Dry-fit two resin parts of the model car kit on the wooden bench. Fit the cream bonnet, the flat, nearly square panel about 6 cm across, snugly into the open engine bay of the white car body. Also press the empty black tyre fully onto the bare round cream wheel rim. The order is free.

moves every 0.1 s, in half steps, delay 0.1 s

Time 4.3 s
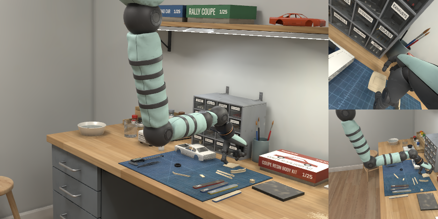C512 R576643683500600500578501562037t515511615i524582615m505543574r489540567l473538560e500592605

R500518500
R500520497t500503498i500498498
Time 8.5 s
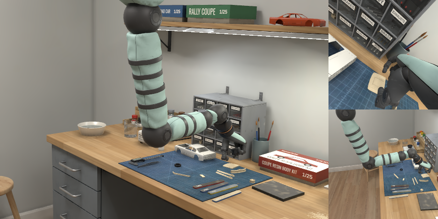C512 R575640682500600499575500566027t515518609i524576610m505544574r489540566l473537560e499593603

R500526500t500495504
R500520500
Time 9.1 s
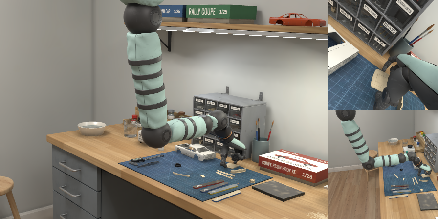C512 R575645681500600500576500566037t515511614i524583616m505544574r489540566l473537560e498593602

R487502488
R485502489
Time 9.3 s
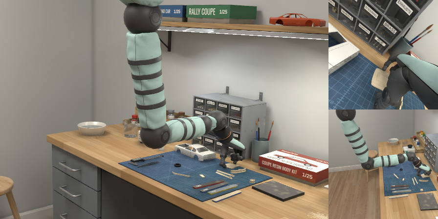C512 R574645680500600500576500565038t515511614i524585616m505544574r489540566l473537560e497593601

R489504491i499495499
R493504495
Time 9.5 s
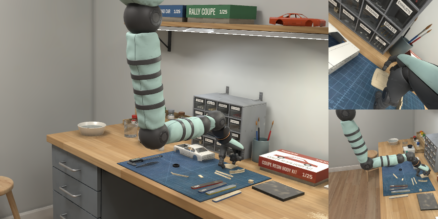C512 R572645679500600500576500565038t515511614i524585616m505544574r489540566l473537560e496593600

Ri499494499
Ri499494499
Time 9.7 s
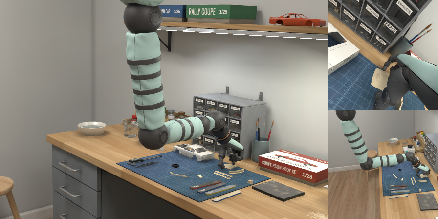C512 R572645679500600500576500565038t515511614i524585616m505544574r489540566l473537560e496593600

Ri499493499
hold
Ri499493498
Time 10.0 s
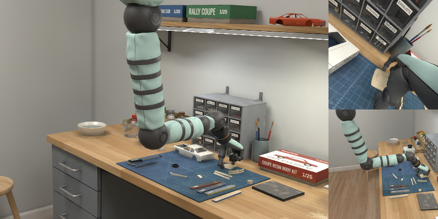C512 R572645679500600499576500565038t515510615i524584616m505544574r489540566l473537560e496593600

R499502498i499493498
R500500500i499492498
R499498498i500499500
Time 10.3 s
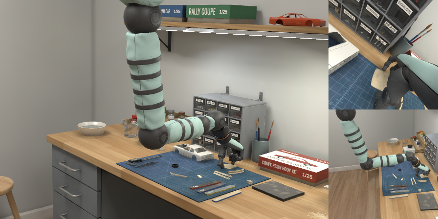C512 R572645679500600499576501565036t515510615i524580615m505544574r489540566l473537560e496593600

R497498497i500504501
R495500494
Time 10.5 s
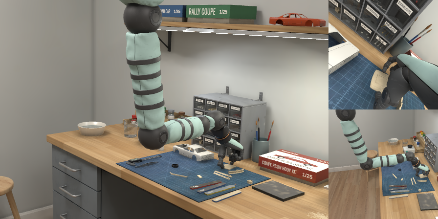C512 R572645679500600499575500566035t515510615i524577614m505544574r489540566l473537560e496594599

R492500494i500503501
R492500494
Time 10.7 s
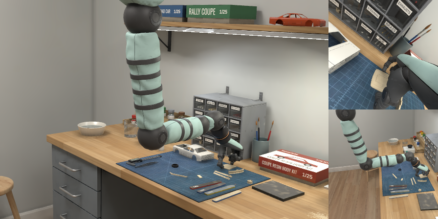C512 R571645678500600500575500566037t515510615i524581615m505544574r489540566l473537560e495594599

R492500494
hold
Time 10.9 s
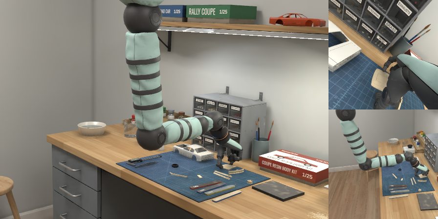C512 R570645677500600500575500566037t515511615i524582616m505544574r489540566l473537560e494594598

R497500497
hold
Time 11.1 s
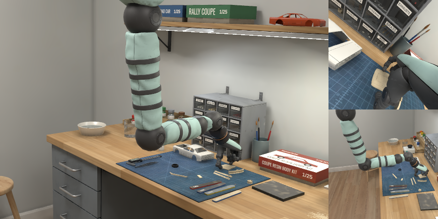C512 R570645677500600500575500566037t515511615i524582616m505544574r489540566l473537560e494594597

hold
R501500502
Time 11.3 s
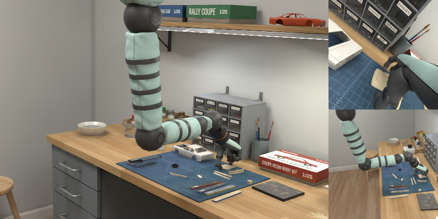C512 R569645677500600500575500566037t515511615i524582616m505544574r489540566l473537560e494594597

R503500503
R505500506
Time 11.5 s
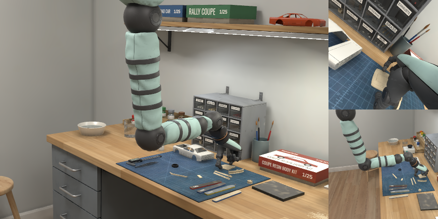C512 R570645677500600500575500566037t515510615i524582616m505544574r489540566l473537560e494594597

R504506505500502500500
R501510502
